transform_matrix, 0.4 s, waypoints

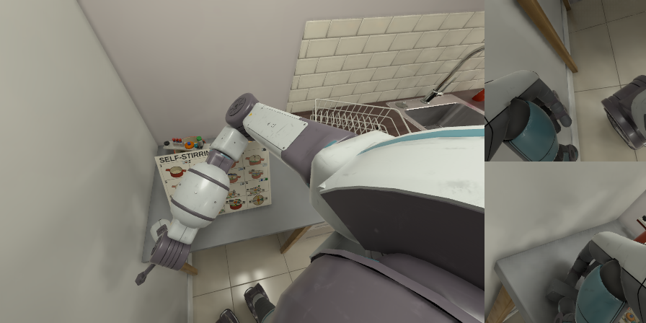R 418 84 809, 4 1 -100, 100 7 4, 6, tips 24 38 132, 27 75 134, 9 54 89. L 77 221 560, -45 -1 -89, -89 0 45, 30, tips 21 -33 153, 30 -83 154, 6 -83 155. Base. Head -36 51. Camera 102 -45 1534, 51 -37 -78, -59 -81 0
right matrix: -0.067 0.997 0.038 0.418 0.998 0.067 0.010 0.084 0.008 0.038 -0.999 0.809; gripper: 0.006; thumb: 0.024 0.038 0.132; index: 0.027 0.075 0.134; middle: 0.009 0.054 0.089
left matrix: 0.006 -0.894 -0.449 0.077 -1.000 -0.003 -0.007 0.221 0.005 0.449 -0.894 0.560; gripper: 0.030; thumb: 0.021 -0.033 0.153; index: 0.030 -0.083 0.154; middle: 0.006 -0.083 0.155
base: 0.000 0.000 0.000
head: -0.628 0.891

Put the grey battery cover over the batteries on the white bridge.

right matrix: -0.067 0.997 0.038 0.423 0.998 0.067 0.010 0.075 0.008 0.038 -0.999 0.844; gripper: 0.000; thumb: 0.025 0.046 0.130; index: 0.028 0.067 0.132; middle: 0.009 0.054 0.083
left index: 0.030 -0.084 0.155
